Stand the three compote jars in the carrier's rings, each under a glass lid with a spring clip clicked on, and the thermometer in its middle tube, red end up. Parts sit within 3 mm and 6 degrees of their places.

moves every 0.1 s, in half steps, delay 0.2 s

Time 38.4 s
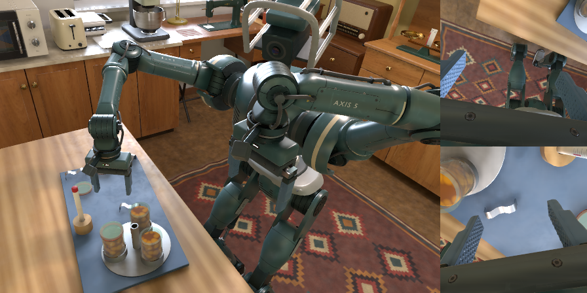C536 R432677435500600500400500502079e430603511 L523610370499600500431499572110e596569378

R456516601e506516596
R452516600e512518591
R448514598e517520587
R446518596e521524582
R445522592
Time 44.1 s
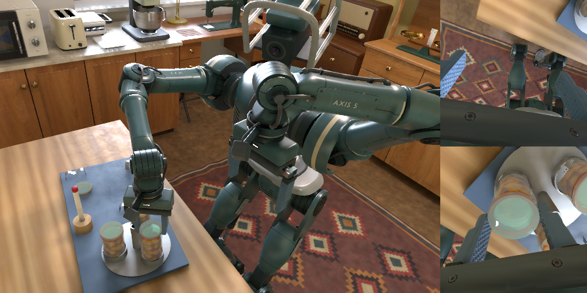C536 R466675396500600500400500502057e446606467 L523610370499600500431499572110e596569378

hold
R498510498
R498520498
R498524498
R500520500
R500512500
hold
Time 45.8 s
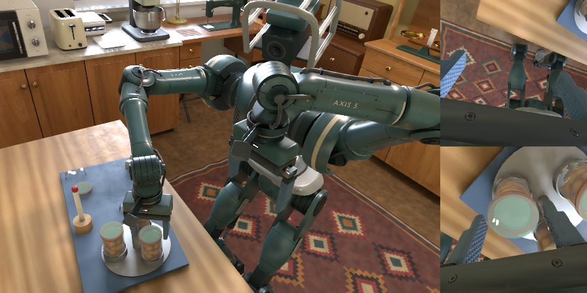C536 R466677396500600500400500502068e446605467 L523610370499600500431499572110e596569378

R445474550
R430498564
R421516571
R421520573
R419520575
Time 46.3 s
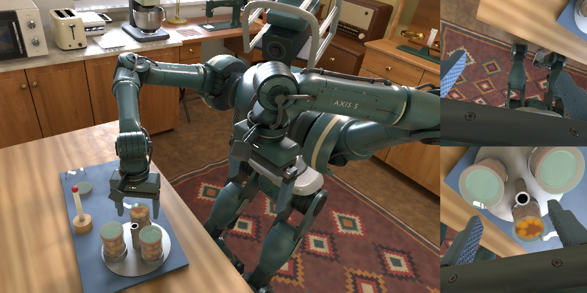C536 R453670407500600500400500502079e437603482 L523610370499600500431499572110e596569378

R419520575
R419520573e477510573
R419522575e483506570
R419520573
R419520573
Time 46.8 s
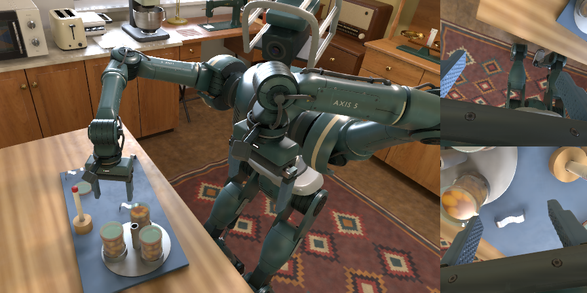C536 R432676426500600500400500502079e430606502 L523610370499600500431499572110e597569378

R419520573
R419520573
R421524573
R427530568
R441548554
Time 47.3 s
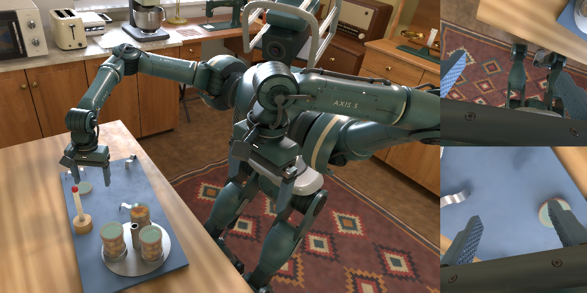C536 R410681445500600500400500502079e428611518 L523610370499600500431499572110e596569378

R460562536
R478558518e498518498
R493542507
R500522500
hold
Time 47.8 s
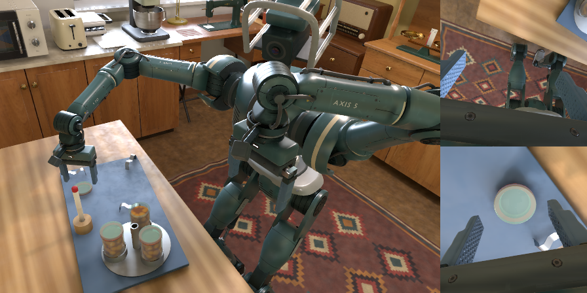C536 R399694456501600500400501502079e427616521 L522610370499600500431499572110e596569378

hold
hold
R500510500
R500522502
R500526502
R500522500
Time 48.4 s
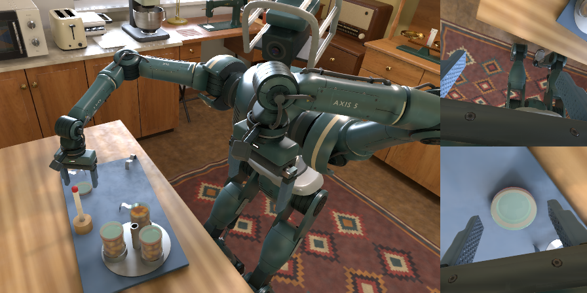C536 R399697456500600500400500502079e427618521 L523610370499600500431499572110e596569378

hold
hold
hold
R500500500500500500474
hold
hold
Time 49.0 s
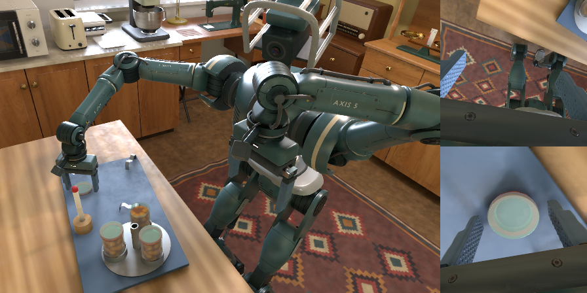C536 R399701456500600500400500502079e427619520 L523610370499600500431499572110e596569378

hold
hold
hold
hold
hold
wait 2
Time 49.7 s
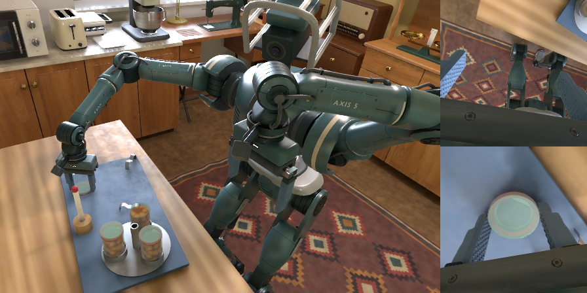C536 R399701456500600500400500502057e427619520 L523610370499600500431499572110e596569378

R502490498500500500493
R506470497500500500504
R519454488
R537446474
R558450458
R573454446
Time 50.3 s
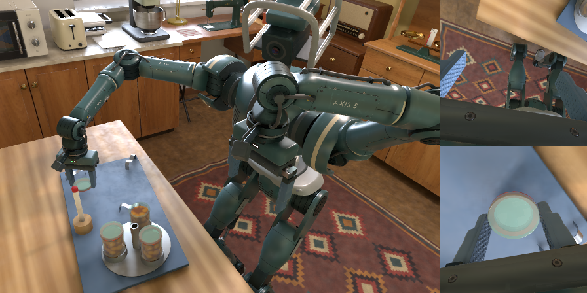C536 R403693453500600500400500502057e428615521 L523610370499600500431499572110e596569378

R582460441e502472464
R584460439e504472459
R584462441e505474455
R582462441e507476453
R582460441e510472447
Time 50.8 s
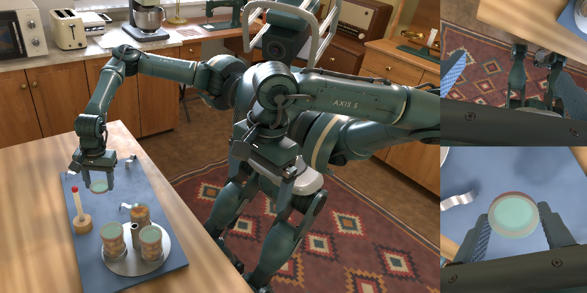C536 R424682439500600500400500502057e428609511 L523610370499600500431499572110e596569378

R584460441
R584460441
R580462441
R571474450
R554494462
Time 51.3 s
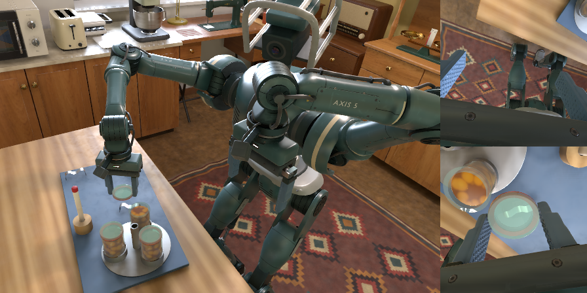C536 R446672423500600501400500502057e432602496 L523610370499600500431499572110e596569378

R535514474
R517528486
R504526496
R500514500
R500504500
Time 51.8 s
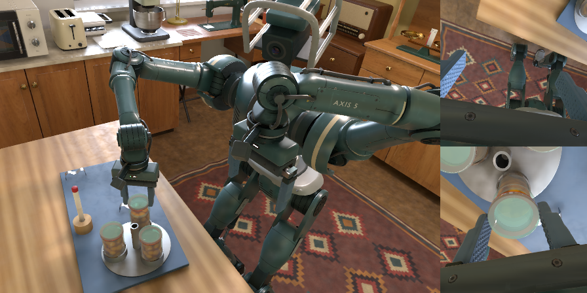C536 R454675417500600501400500502057e435603488 L522610370499600500431499572110e596569378

hold
hold
R500510502
R500520504
R500524502
R500520500
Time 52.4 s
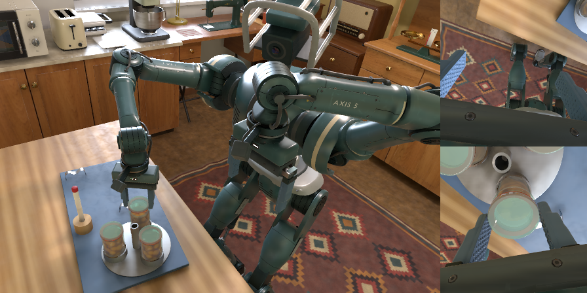C536 R454677418500600500400500502057e434605488 L523610370499600500431499572110e596569378

R500510500
hold
hold
R500500500500500500500
hold
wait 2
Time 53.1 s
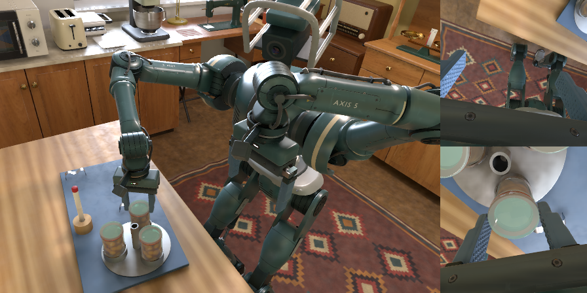C536 R454679418500600500400500502057e434605488 L523610370499600500431499572110e596569378

R500500500500500500511
hold
hold
hold
hold
R500488502
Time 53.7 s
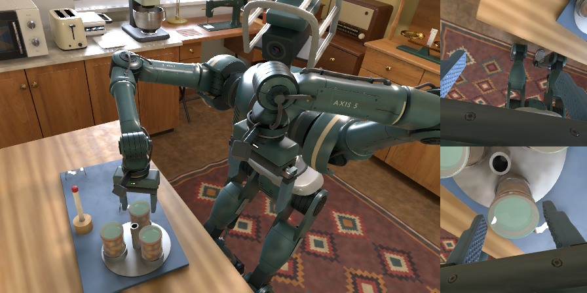C536 R454679418500600500400500502068e434605488 L523610370499600500431499572110e596569378

R500474504500498500515
R502470516
R501478530
R497500549500498500500
R490522561500496500500
R472538561500496500500
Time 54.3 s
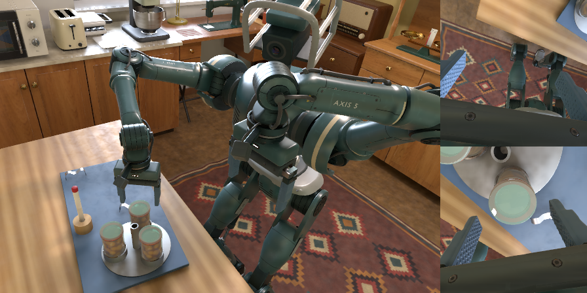C536 R454674422500600500400500501083e433603494 L523610370499600500431499572110e596569378

R451546553500494500500
R448552540
R457558527502496500500
R471550513500496500500
R486538505
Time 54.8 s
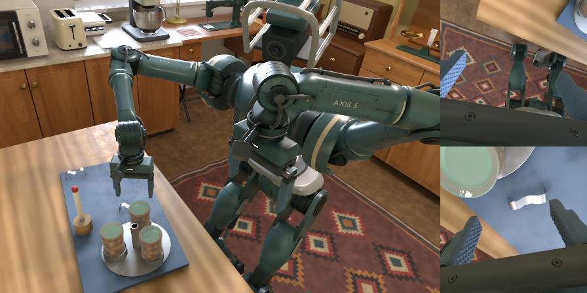C536 R445685436500600500400500497083e429610506 L522610370499600500431499572110e596569378

R496522500e500504496
R500508500
hold
hold
R498520500
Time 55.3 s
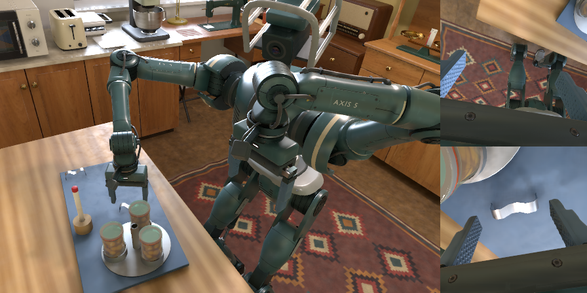C536 R442692437500600500400500495083e428611506 L523610370499600500431499572110e597568378

R498538498500498500500
R498544500
R498534500
R500518500
hold
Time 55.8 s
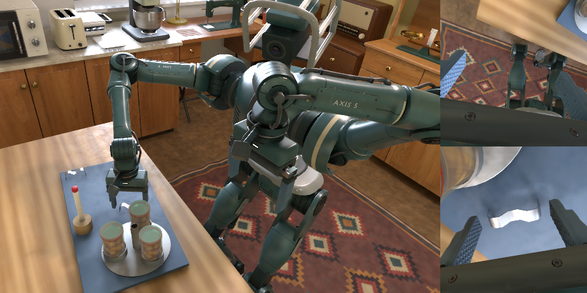C536 R442699437500600500400500494083e428615505 L522610370499600500431499572110e597568378

R500500500
R500500500500500500469
hold
hold
hold
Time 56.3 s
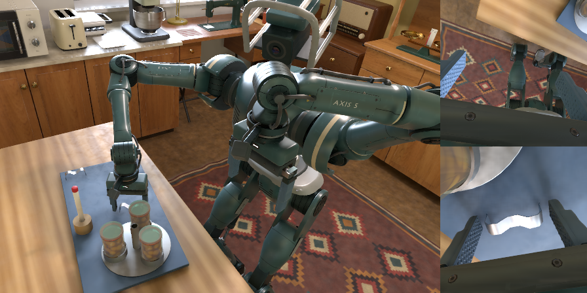C536 R442701437500600500400500494073e428616504 L523610370499600500431499572110e597568378

hold
hold
R500496500
R500480500
R500460500500502500500
R500436500500514500500
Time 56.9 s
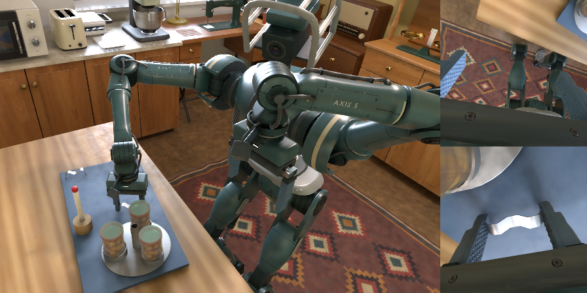C536 R442699437500600500400500494063e428615505 L522610370499600500431499572110e597568378

R500422502502526500500
R500414500502534500500e506456515
R502416498500536498500e507456513
R507424491500538498500
R514440478500538500500
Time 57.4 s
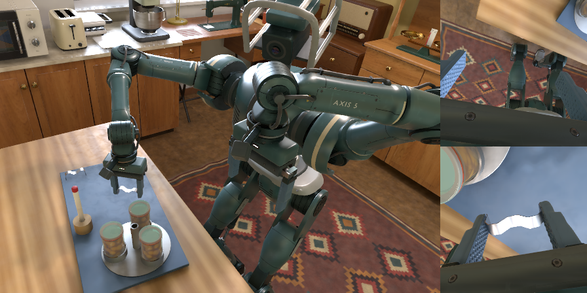C536 R442679436500600500401500517063e429606508 L523610370499600500431499572110e596569378

R526464457500536500500
R536484440502536500500
R543494427500538500500
R542498425500538500500
R544500425500538500500
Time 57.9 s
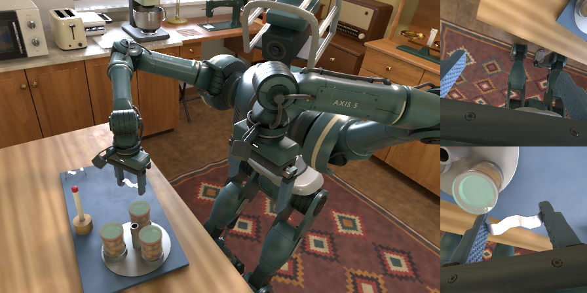C536 R449670425500600501413500550063e433600496 L523610370499600500431499572110e596568378

R544500425498538500500
R542498425498538500500e537494428
R543498427498536500500e541496427
R541500431500534500500e541502433
R536504440500532498500e538506442
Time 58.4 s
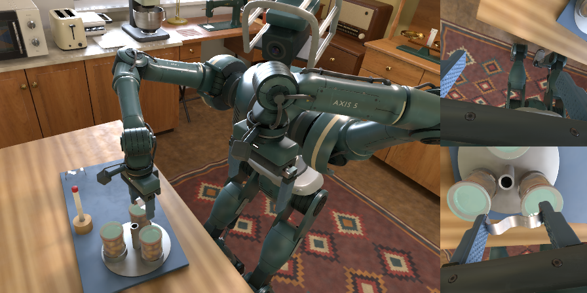C536 R461670405500600500435500576063e442600476 L523610370499600500431499572110e596568378

R524512459500526500500
R512518479498520500500
R503516492
R500506498500504500500
hold
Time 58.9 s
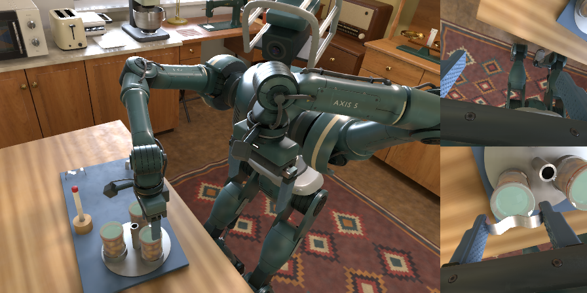C536 R466673396500600500452500588063e448602467 L523610370499600500431499572110e596568378

hold
R496510498
R494520499
R496526498
R498526500
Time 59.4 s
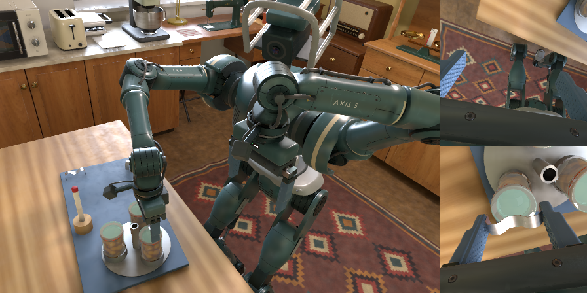C536 R466675395500600500453500588063e448603466 L523610370499600500431499572110e597568378

R500524500
R500520500
R500518500
R500518500
R500524500
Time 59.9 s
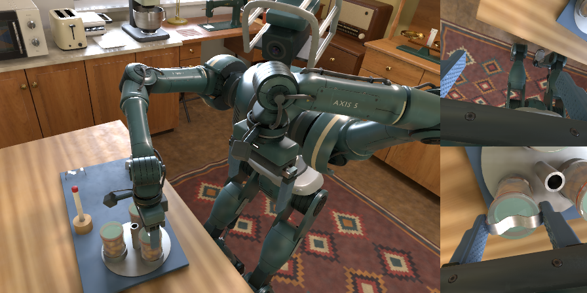C536 R466680395500600500453500588063e448605465 L523610370499600500431499572110e597568378

R500528500
R500528500
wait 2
R500514500
R500502500500500498512
R500500500
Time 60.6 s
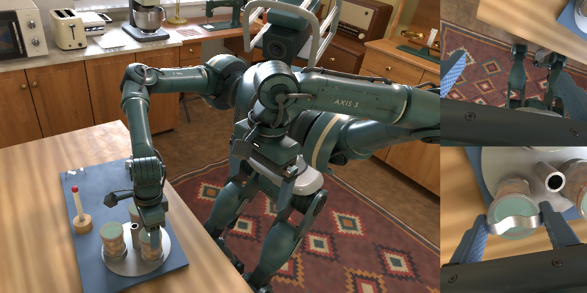C536 R466680395499600500453499588063e448605465 L523610371499600500431499572110e597569378

hold
hold
R500494500
R500478500
R498458502500502500508
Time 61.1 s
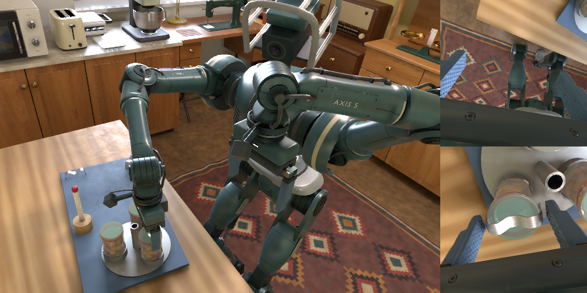C536 R466680395500600500453500588075e447605466 L523610370499600500431499572110e597568378

R493446509500512500500
R484448520500522500500
R468470542500530500500
R452496561500534500500
R440512577500536500500
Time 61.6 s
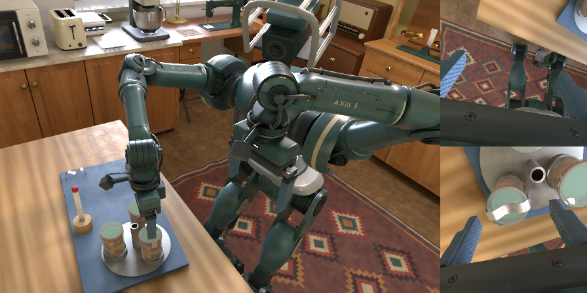C536 R462669400500600500466500594083e445599472 L523610370499600500431499572110e596568378

R436516583500538500500
R435516585502540500500
R433516586502540500500e472494581
R432518582500538500500
R430518582500538500500
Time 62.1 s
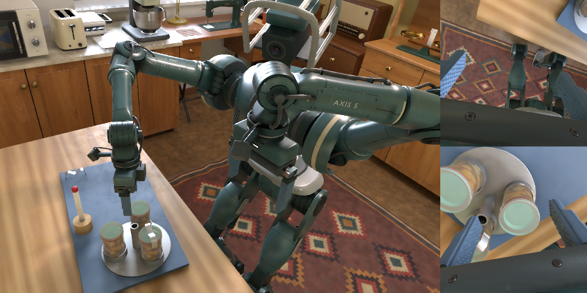C536 R445672421500600500500500600083e435597493 L523610370499600500431499572110e597569378

R428518580500538500500
R426516576502538500500
R423516574502540500500
R421516573500540500500
R419518571500538500500e495528563
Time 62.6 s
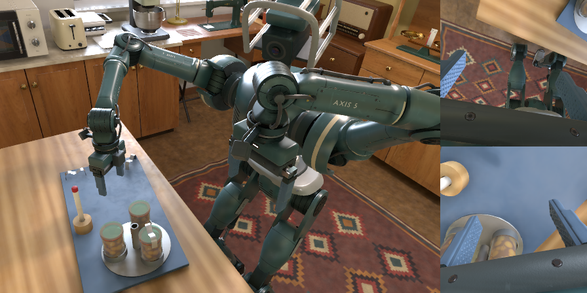C536 R426677441500600500535500594083e430600513 L523610370499600500431499572110e596569378

R417518569502538500500e496530555
R415518567502540500500e499524544
R414516565500540500500
R414516563500538502500
R418518563500538502500e499532526
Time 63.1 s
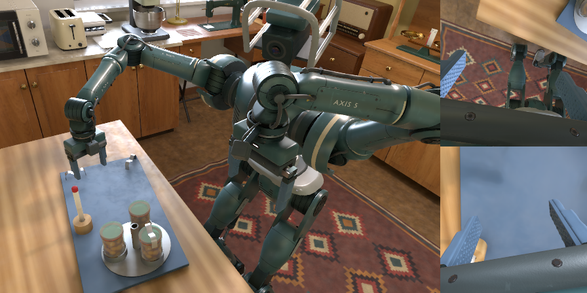C536 R404681459501600500566500575083e430607527 L523610370499600500431499572110e597568378

R429528554500536500500
R446538542500534500500
R470540521500526500500
R487536507500518502500
R496522500
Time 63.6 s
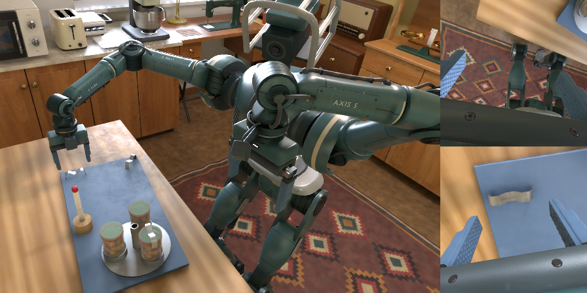C536 R388689472501600500586500551083e429613531 L523610370499600500431499572110e596569378

R500510500500502500500
hold
hold
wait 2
R500518500
R502538500
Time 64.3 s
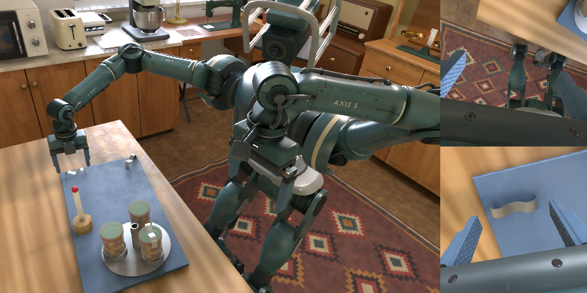C536 R387692472500600500588500548083e429614530 L523610370499600500431499572110e596569378

R502544502
R500534500
R500518500
hold
hold
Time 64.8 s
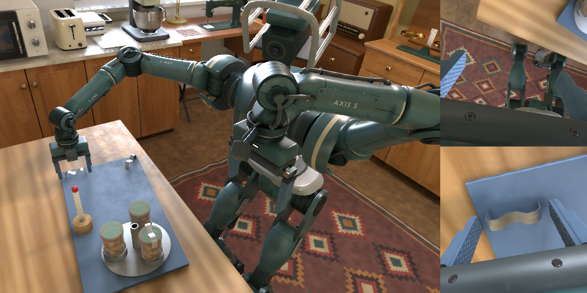C536 R388700472500600500588500548083e428618529 L523610370499600500431499572110e596569378

R498500500500500500469
hold
R500500500
hold
hold
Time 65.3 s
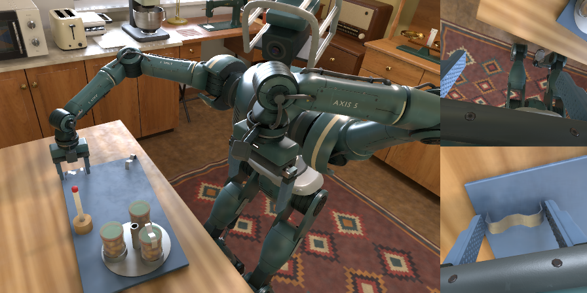C536 R388701472500600500588500548064e428618529 L523610370499600500431499572110e596569378

hold
R500496500
R502480498
R508464495500498500500
R520454484500488500500
R537456470500476500500
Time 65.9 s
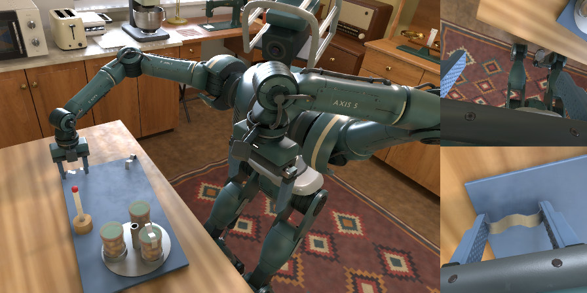C536 R388698472500600500587500548063e429616530 L522610370499600500431499572110e596569378

R548462457500468500500e501476490
R555470452502464500500
R559474450500462500500
R561476451500462500500
R561474451500464500500
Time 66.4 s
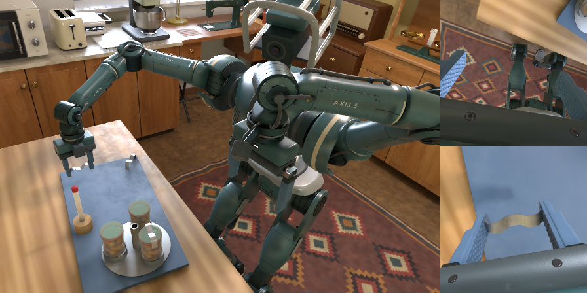C536 R399688462500600500573500568063e429611527 L523610370499600500431499572110e596569378

R561474449500462500500
R559476450500462500500
R559476450500462500500
R559474452500464500500e502478462
R559474450500464498500
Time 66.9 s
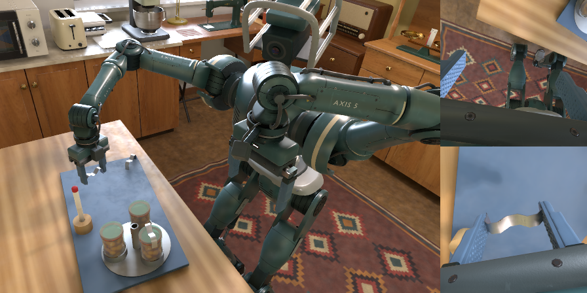C536 R415681449500600500545500589063e429608520 L523610370499600500431499572110e596569378

R559474450500462498500
R561476451500462500500
R559474452500464500500
R559474450500464500500
R559474450500462500500
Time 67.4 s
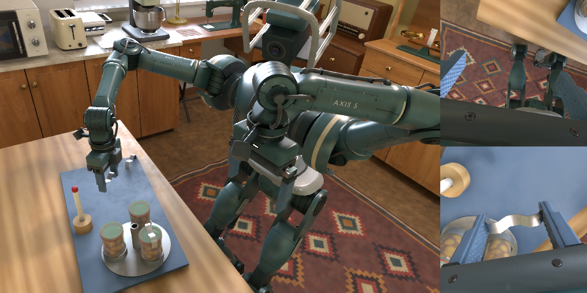C536 R431675436500600500513500599063e430603508 L522610370499600500431499572110e596569378

R561476449500462500500
R559476450500462498500
R557478452500464498500
R550492461498464500500
R539510468498464500500e512498463
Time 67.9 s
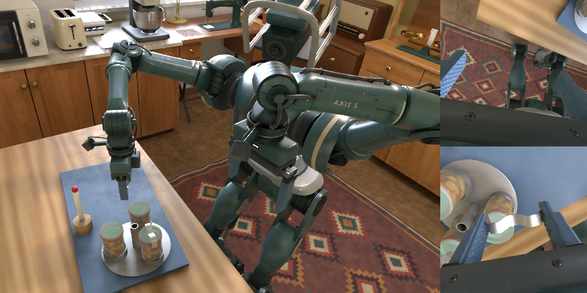C536 R447668423500600501478499598063e433600494 L523610370499600500431499572110e596569378

R522526482500470500500e507504475
R509530491500478500500e501514486
R502522498
hold
hold
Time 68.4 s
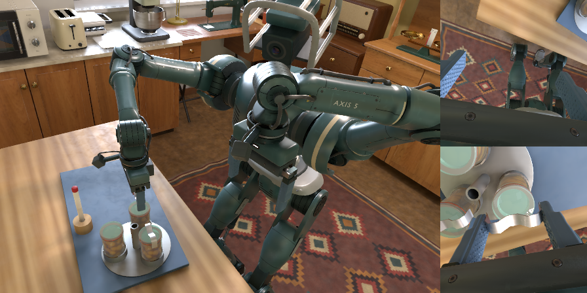C536 R454672417500600500453500588063e435602488 L523610370499600500431499572110e597568378

R500498500500500500500
R500500500
R500510500
R502522502500498500500
R502528502
R502528502500500500500
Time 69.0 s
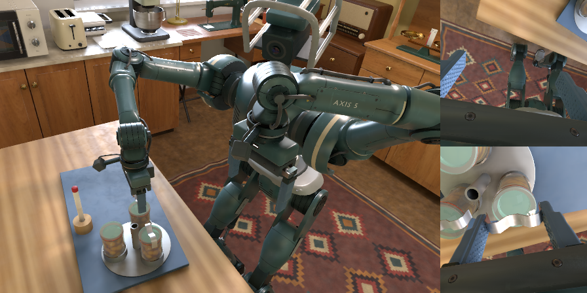C536 R454674417500600500453500588063e434603488 L523610370499600500431499572110e597568378

R500524500
R500520500
R500516500
R500516500
R500522500
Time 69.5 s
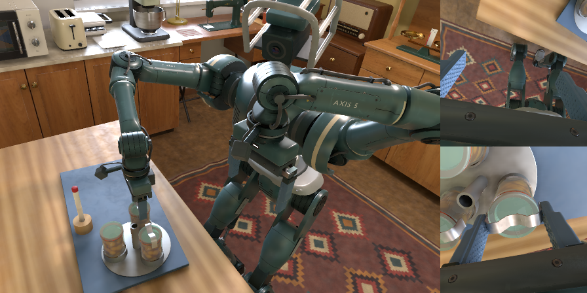C536 R454680418500600500453500588063e434606488 L523610370499600500431499572110e597568378

R500528500
hold
hold
hold
R500514500
R500502500500500500512
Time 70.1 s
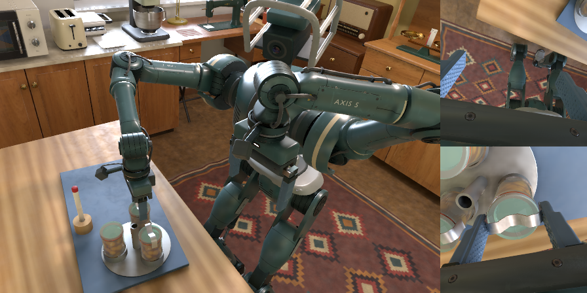C536 R454680418500600500453500588063e434606487 L523610371499600500431499572110e597568378

R500500500
R500498500
hold
R500494500
R500480500
